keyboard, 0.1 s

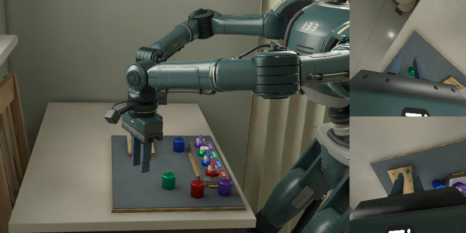R -56 561 1493, 1 100 0, 99 -1 12, 22. L -53 506 1097, 0 100 0, -52 0 85, 31. Base. Camera 622, 2 33 94, 100 -5 0

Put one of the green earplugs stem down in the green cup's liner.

R> f2 s1
